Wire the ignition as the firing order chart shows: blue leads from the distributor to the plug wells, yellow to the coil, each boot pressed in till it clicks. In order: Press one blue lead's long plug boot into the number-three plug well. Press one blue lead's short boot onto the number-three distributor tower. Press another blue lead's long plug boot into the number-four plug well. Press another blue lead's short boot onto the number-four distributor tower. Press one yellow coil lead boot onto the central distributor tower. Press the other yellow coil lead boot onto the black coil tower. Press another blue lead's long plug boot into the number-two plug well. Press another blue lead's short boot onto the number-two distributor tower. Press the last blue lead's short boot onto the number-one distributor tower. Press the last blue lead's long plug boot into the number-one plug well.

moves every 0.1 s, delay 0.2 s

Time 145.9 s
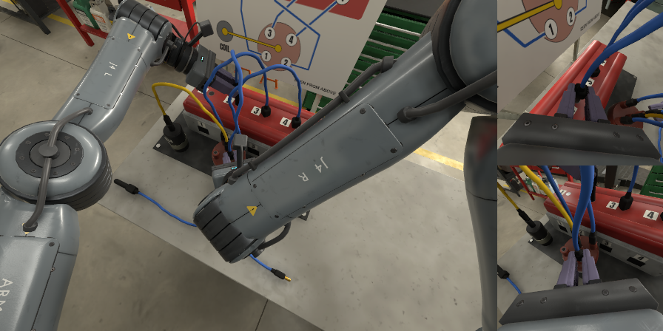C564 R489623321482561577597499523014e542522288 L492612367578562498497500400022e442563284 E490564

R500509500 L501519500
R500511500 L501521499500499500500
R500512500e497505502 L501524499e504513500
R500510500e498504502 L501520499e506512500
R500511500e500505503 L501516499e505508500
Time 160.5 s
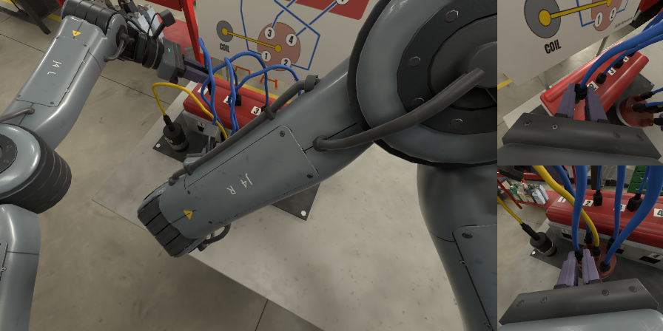C564 R478622326495562579600500506014e527523281 L472611377577562519524500403022e427562282 E490564

hold
hold
hold
R500504500 L501507500
R500506500 L501514500
R500508500 L501519500
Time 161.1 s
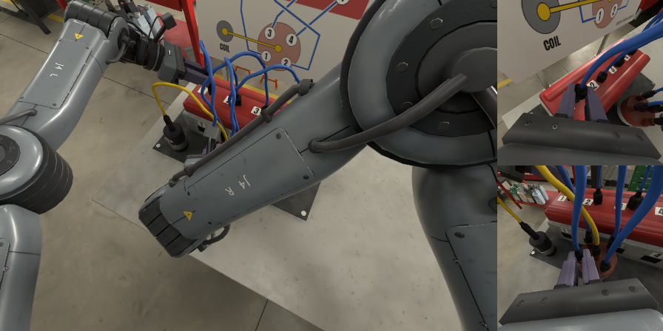C564 R478622326495561579600500506014e527524281 L472612377576562519524500403022e427563282 E490564

R500508500 L501519500
R500510500 L501521500
R500512500 L501525500
R500511500 L501520500e505511501
R500510500 L501515500e505508501
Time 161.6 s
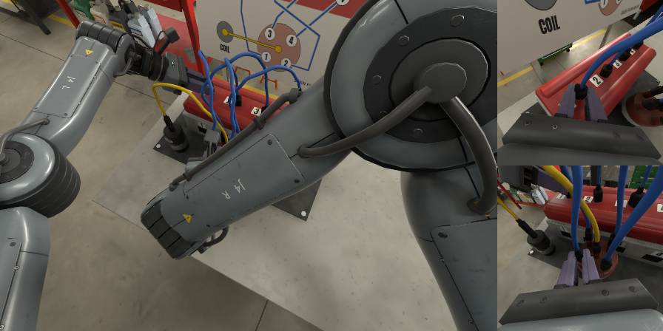C564 R478625326495561579600500506014e525525282 L472620377577561518524499403022e427567282 E490564

L501512500e503506501
Le503506500
hold
hold
R500505500 L501507500
R500501500 L501502500
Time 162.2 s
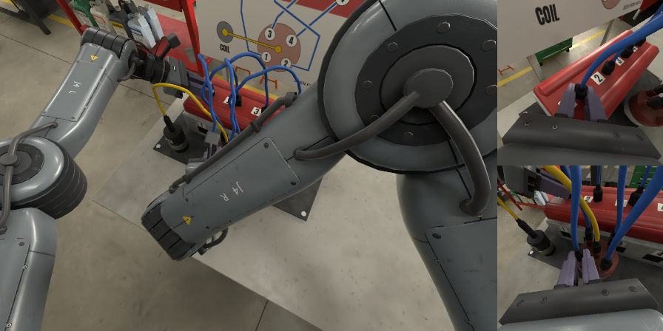C564 R478625326495560580600500506014e525526282 L472622377578561518523499403022e428569283 E490564

R500499500 L501499500
R500498500 L501498500
L501497500
hold
hold
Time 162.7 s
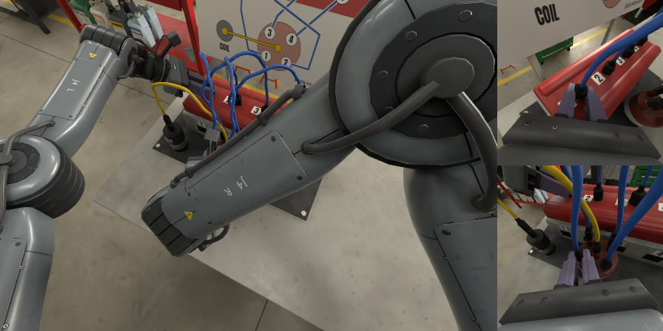C564 R478625326495562579600500507014e526525282 L472622377576562519524500403022e428568283 E490564

R500499500 L500499500
R500500500501500500510 L501500500500500499511
R500501500501500500506
hold
hold
hold
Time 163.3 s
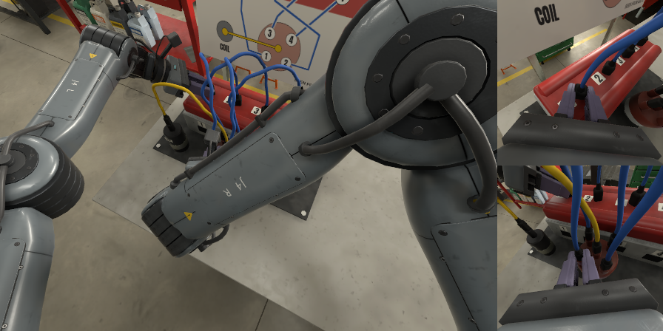C564 R478625326495561579600500506014e526526282 L472622377576562519524500403022e428568283 E490564

L499501500
R500500500
hold
hold
R501497496 L493497499
R501493491 L486493497
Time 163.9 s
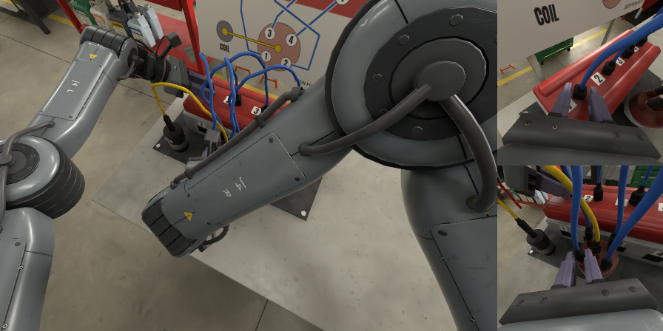C564 R478625326495561579600500506020e526526282 L472622377577561519524500403033e428569283 E490564

R501490486 L479488495
R500488482499499500500 L475486494
R495487477496497501500e507485493 L470482501502500501500
R489487474492494503540 L468479509505499503527
R486490476490491503500 L473477514506498503500
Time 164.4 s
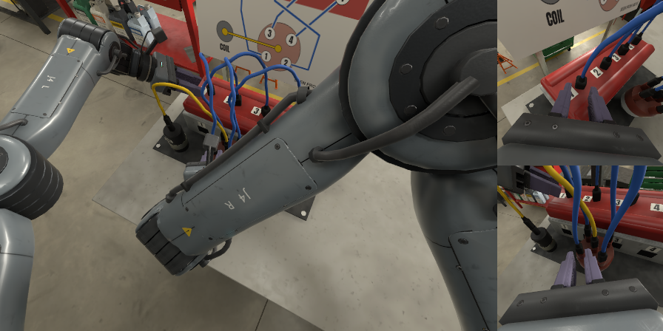C564 R478620319493562578600500508020e527520279 L462617375576562519524500403033e420564281 E490564

R487494480490491503500 L479476514505497503500e508491502
R494496485494492500500 L492476506501496501500
R500497489498494497500 L504475498496496499500
R500497491500498497500 L505478496494497499500
R498495492501500497500 L504480499495498499500
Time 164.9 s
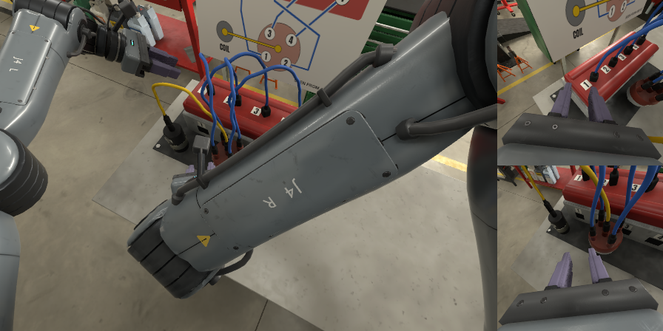C564 R473616308481572567598506521040e536517281 L452605380573563527529508404040e421559281 E490564

R498496493501500498500 L501485501497499499500
R498498495 L499491501
L499497500499500500500
hold
hold
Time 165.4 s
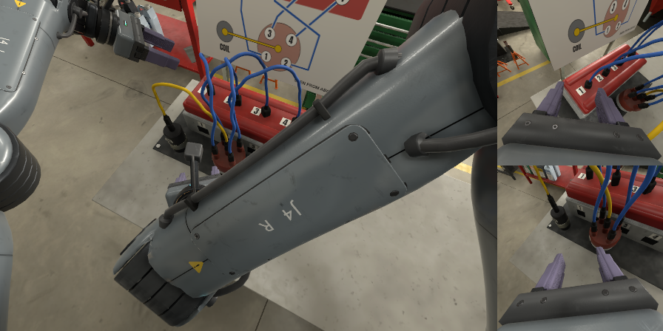C564 R472614304483572567597501523060e533515278 L453596379573564525532500405060e424555281 E490564

hold
hold
hold
hold
hold
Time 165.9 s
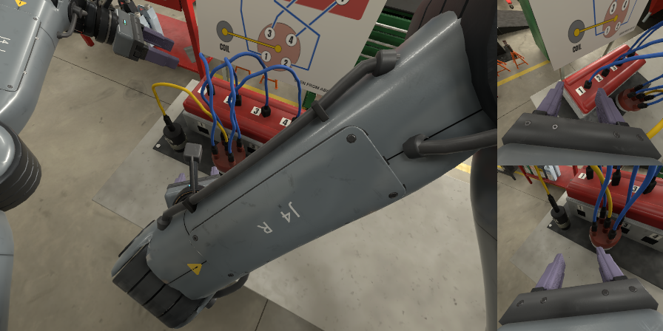C564 R472614304483572567597501523060e533515278 L453595379573564524532500405060e424555281 E490564

hold
hold
hold
hold
hold
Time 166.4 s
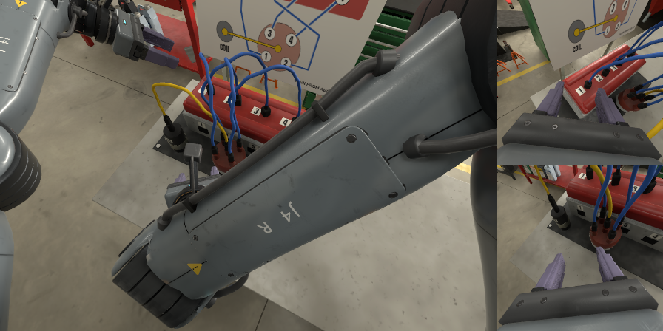C564 R472614304483572567597501523060e533515278 L453595379573564524532500405060e424555281 E490564

done
